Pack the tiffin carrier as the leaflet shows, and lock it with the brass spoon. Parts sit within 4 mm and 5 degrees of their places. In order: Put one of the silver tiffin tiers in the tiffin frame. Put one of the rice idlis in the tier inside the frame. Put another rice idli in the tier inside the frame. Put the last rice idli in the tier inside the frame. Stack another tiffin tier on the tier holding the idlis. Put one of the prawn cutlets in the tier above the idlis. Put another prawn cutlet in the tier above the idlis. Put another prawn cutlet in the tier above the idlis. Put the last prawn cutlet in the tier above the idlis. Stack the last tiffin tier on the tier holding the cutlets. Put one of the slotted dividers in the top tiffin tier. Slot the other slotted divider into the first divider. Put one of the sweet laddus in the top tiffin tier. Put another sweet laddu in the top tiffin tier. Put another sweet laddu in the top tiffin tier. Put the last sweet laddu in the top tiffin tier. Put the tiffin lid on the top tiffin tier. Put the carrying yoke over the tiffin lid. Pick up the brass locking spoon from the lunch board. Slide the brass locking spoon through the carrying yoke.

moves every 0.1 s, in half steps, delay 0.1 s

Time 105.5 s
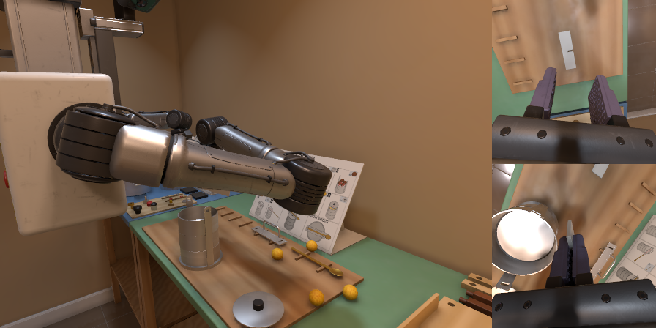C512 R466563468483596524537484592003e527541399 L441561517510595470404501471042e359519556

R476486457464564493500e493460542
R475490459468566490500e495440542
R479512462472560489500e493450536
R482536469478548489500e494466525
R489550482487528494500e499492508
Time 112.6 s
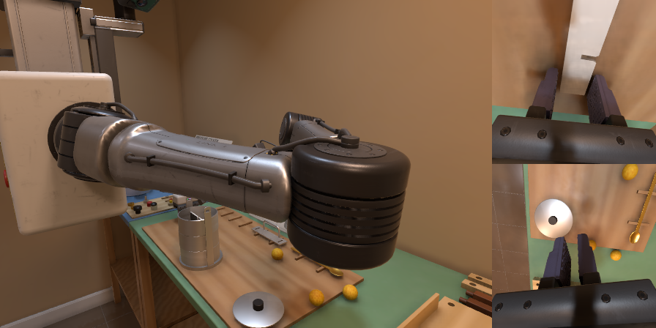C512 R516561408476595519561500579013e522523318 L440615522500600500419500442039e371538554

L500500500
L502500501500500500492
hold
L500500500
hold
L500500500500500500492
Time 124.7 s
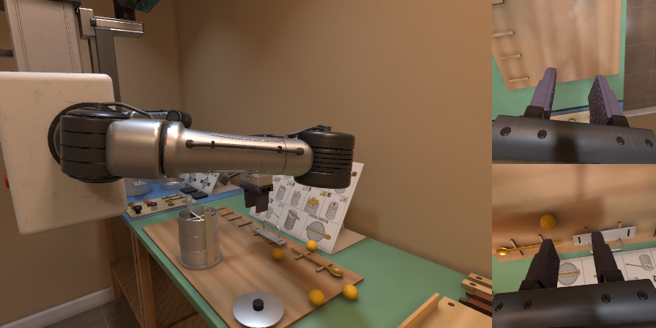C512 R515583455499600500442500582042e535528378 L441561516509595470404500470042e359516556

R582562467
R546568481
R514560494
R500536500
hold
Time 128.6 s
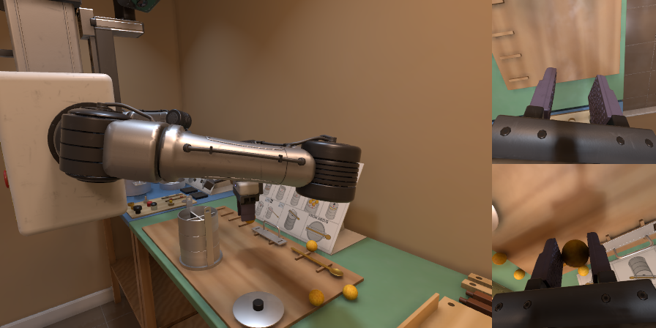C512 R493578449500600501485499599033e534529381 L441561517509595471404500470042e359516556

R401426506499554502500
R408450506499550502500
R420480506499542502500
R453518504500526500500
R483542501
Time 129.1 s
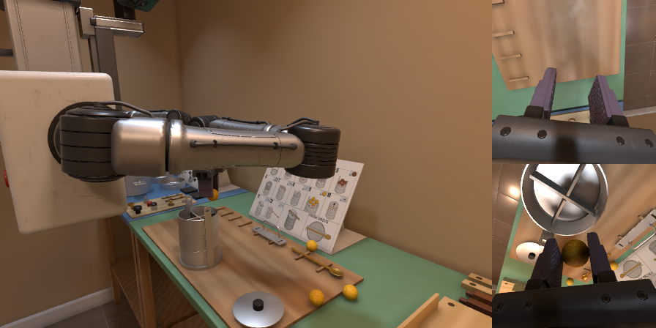C512 R469566451500600501530499595033e530526398 L441561517509595471404500470042e359516556

R498534499
hold
R502502501
hold
hold
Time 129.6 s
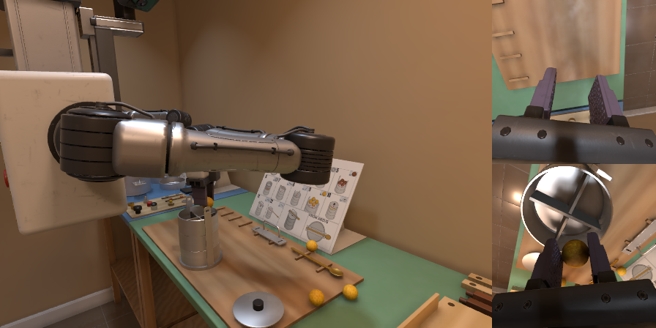C512 R468571451500600501531500595033e530529397 L441561517509595471404500470042e359516556

hold
R498524499
R498546499
R498550499
R502540501
R502524501500502500500
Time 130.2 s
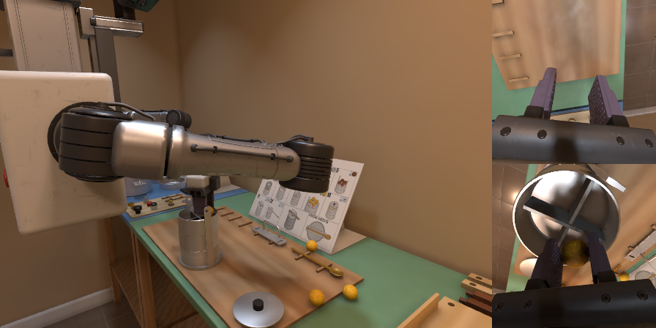C512 R468579451500600500531500595033e529535396 L441561517509595471404500470042e359516556

hold
hold
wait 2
R500498500500500500505
hold
hold
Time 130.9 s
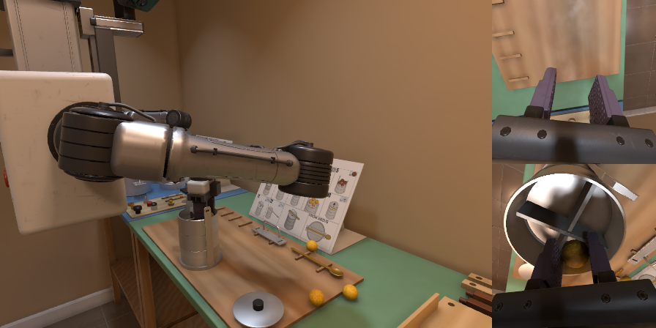C512 R468581451500600500531500595033e529536396 L441561517509595471404500470042e359516556

hold
hold
hold
hold
hold
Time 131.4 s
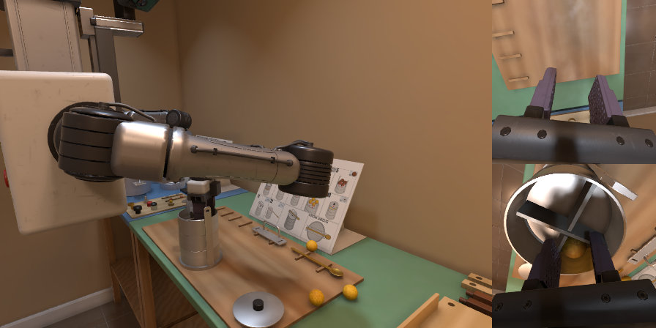C512 R468581451500600500531500595038e529536396 L441561517509595471404500470042e359516556

hold
hold
R500472500
R503444503500500500504
R522438509500508500500
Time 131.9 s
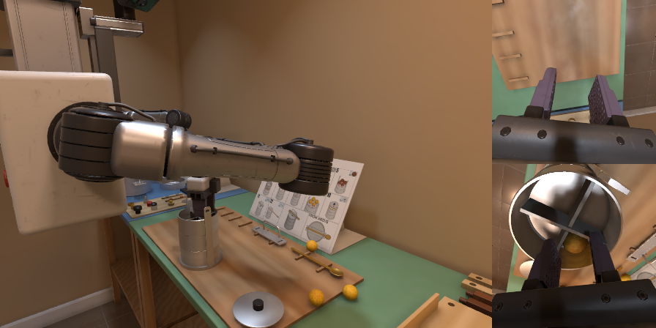C512 R469573452500600501532500595038e530532397 L441561517509595471404500470042e359516556

R543452516497520501500
R571488527497536501500
R593522536500546500500
R603540539501550498500
R603542539501550498500e506510475
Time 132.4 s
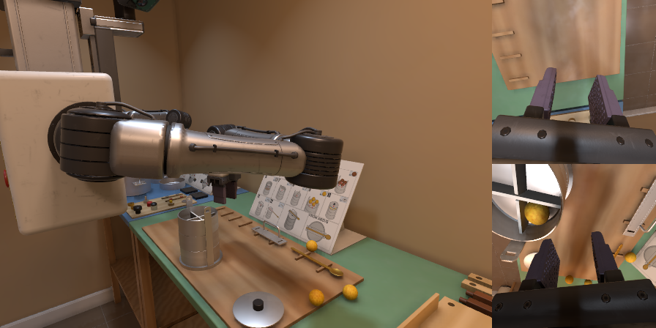C512 R491575460499600500565501576042e532530390 L441561516509595471404500470042e359516556

R607542534500552500500
R608542524500552500500
R608544503501554498500
R606544483501552498500
R606542469501552498500
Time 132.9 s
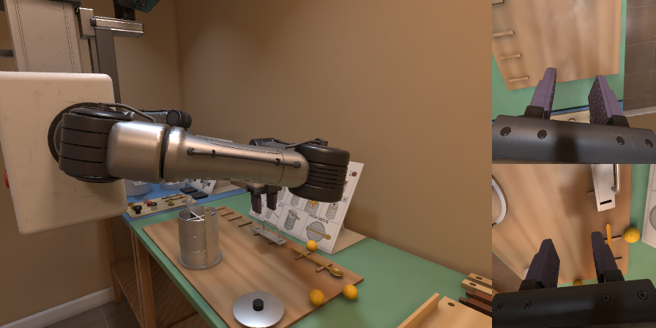C512 R518585462499600500591501541042e533535382 L441561517509595471404500470042e359516556

R606542462501552498500
R603540461501550498500
R596538463500546500500
R576528472500536500500
R552520481501526498500e501500490
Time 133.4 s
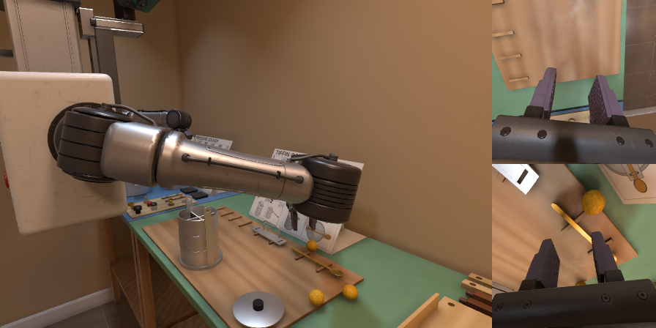C512 R543595453499600500600501498042e533539372 L441561516509595471404500470042e359516556

R526510490
hold
R500500500500500500500
hold
R499504504
R500520519
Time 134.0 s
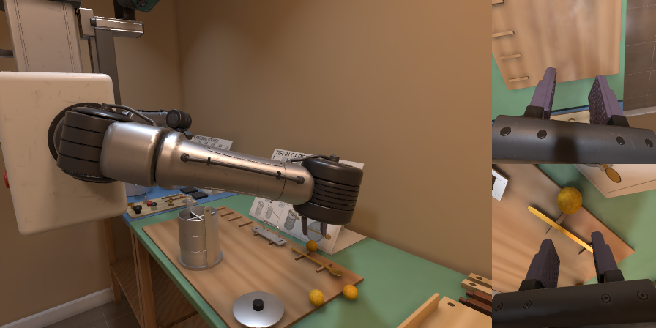C512 R547597452500600500600500493042e533538372 L441561517509595471404500470042e359516556

R500536532
R501548530
R502552520
R501548509
R499538502
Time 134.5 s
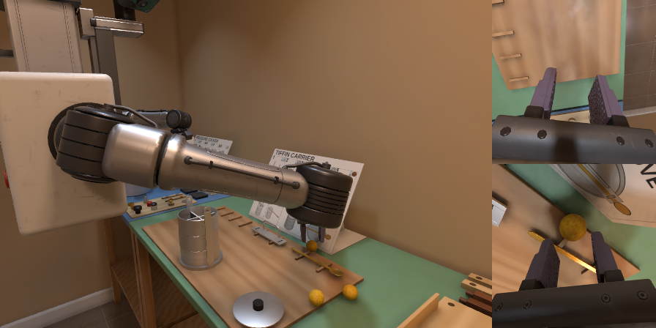C512 R547609458500600500600500493042e531545380 L441561517509595471404500470042e359516556

R500520500
hold
hold
R500500500500500500497
R498500499500500500496
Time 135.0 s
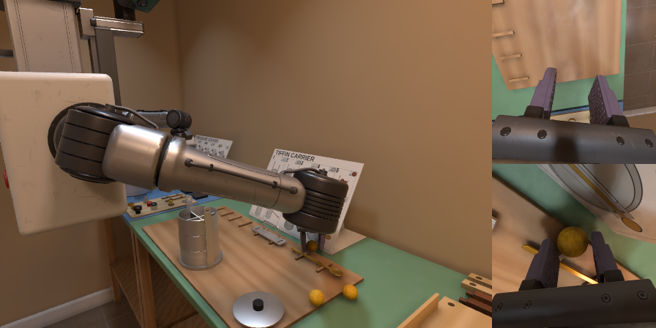C512 R547611458500600500600500493042e530546380 L441561517509595471404500470042e359516556

hold
R500500500
R502500501500502500497
hold
R500500500500500500497
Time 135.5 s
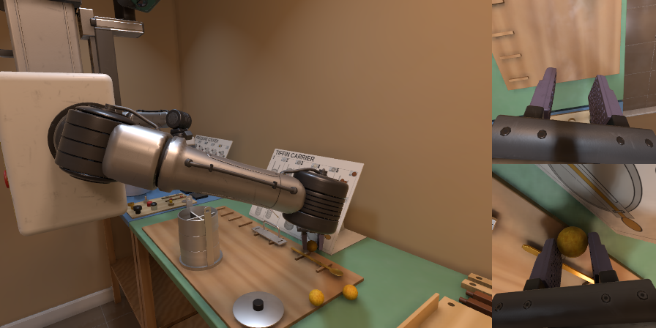C512 R547611458500600500600500492034e530546380 L441561517509595471404500470042e359516556

hold
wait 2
R500468500
R496434501
R481408500e516452488
R458402499
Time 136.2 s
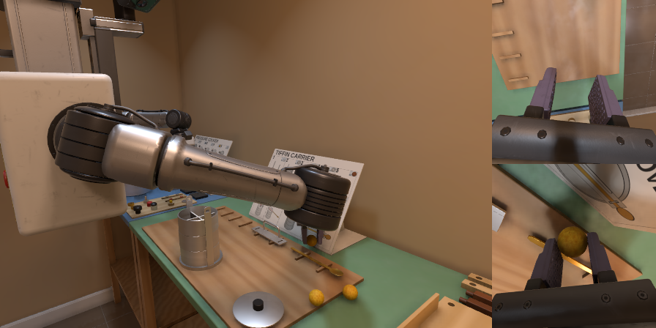C512 R546599458500600500600500492033e532540378 L441561517509595471404500470042e359516556

R427416500
R398440499500498500500
R383456498
R381460498499498502500
R380462500e498492525
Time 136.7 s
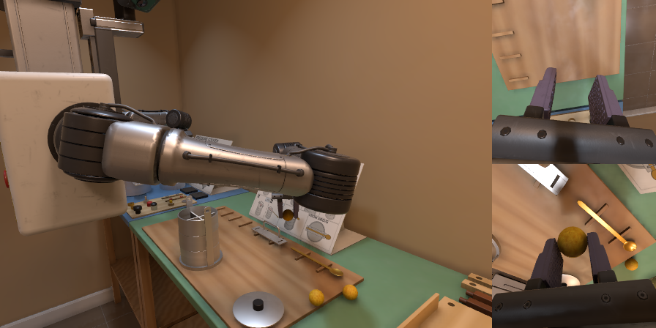C512 R523583457501600501600499493033e534535377 L441561517509595470404500470042e359516556

R380464500e497488535
R379464499
R379462499499498502500
R379462499
R379464499500498500500
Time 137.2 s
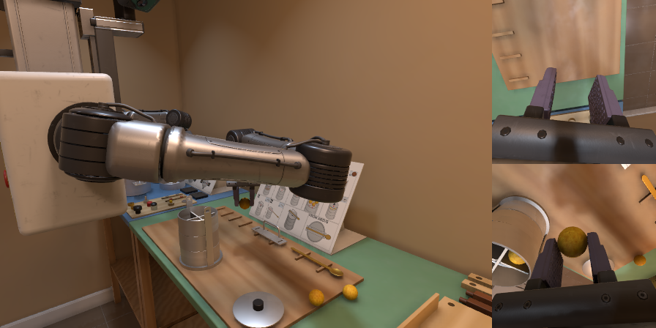C512 R490573457500600500600500494033e532533389 L441561516509595471404500470042e359516556

R380464500
R391472501
R427502500499498502500
R466530500
R490528499
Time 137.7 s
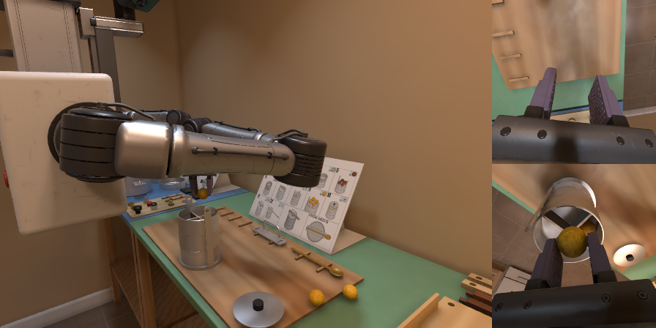C512 R464570457500600500600500496033e526534404 L441561517509595471404500470042e359516556

hold
hold
hold
R502524501500496500500
R501548503500494500500
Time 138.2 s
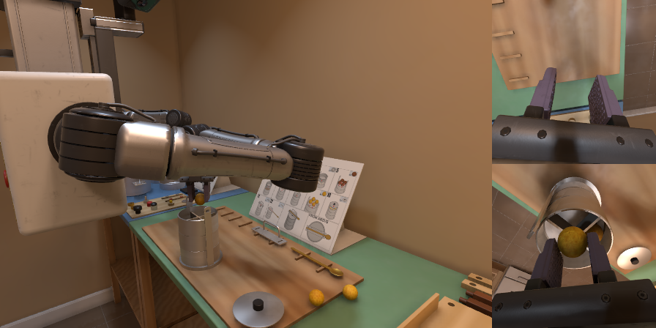C512 R464573457500600500600500497033e526536404 L441561517509595471404500470042e359516556

R501550503500494500500
R502540501500494500500
R502522501
R500508500
hold
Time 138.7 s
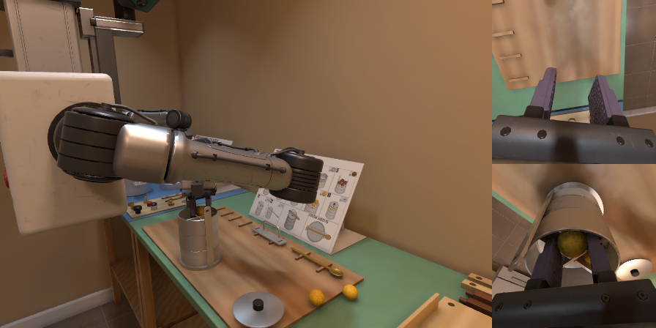C512 R465581457500600500600500501033e525541403 L441561517509595471404500470042e359516556

hold
R500498500500500500505
hold
hold
hold
hold
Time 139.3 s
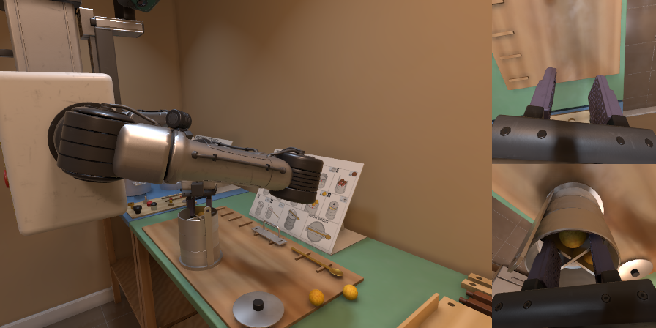C512 R465581457500600500600500501038e525541403 L441561517509595471404500470042e359516556

hold
R500472500
R500440500
R501416503
R507412498500500500504
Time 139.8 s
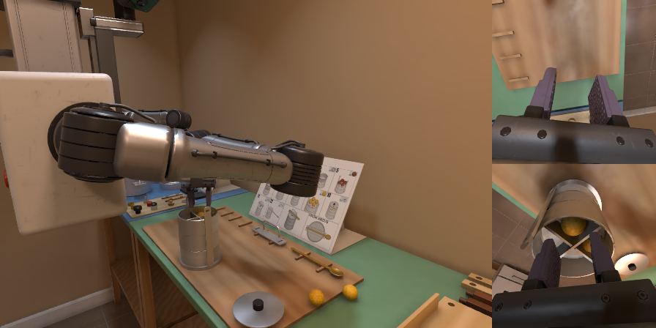C512 R465570458500600500600500501038e526534405 L441561517509595471404500470042e359516556

R540446481
R577492464498498499500
R597522453
R601536452500496500500e528506385
R601540452500496500500
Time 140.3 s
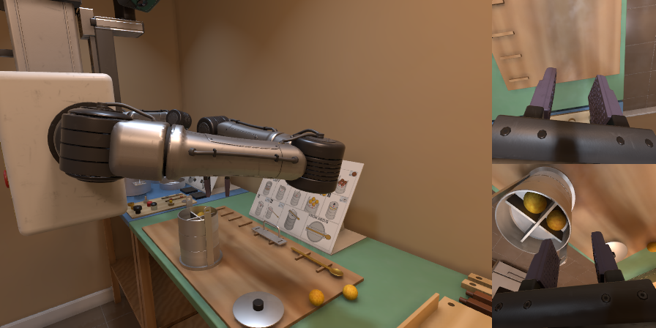C512 R487569447500600500600500503042e533531384 L441561517509595471404500470042e359516556

R603540453
R600540450498498499500
R597540445
R588540434500496500500
R579540422
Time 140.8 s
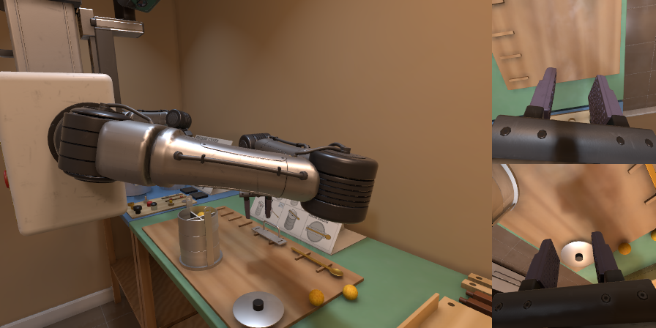C512 R511578433500600499600500505042e534533355 L441561517509595471404500470042e359516556

R570540413501498498500
R561540406499498497500
R558540403498496499500e470486402
R558540405
R557536407500498500500
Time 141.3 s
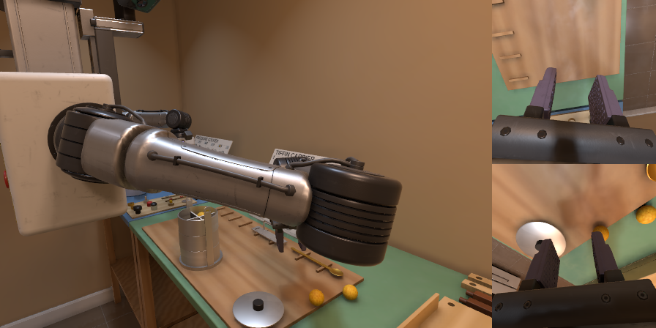C512 R528589408500600499600500508042e526531328 L441561517509595470404500470042e359517556

R554536410500498500500
R541528429
R530520453
R516510478
hold
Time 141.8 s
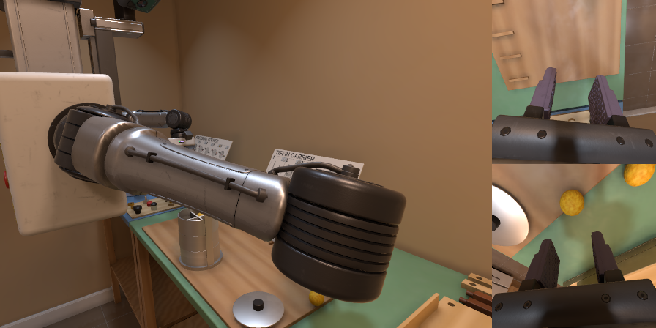C512 R538596392500600499600500509042e519530315 L441561517509595471404500470042e359517556

R500500500500498500500
hold
hold
R498518518
R495538534
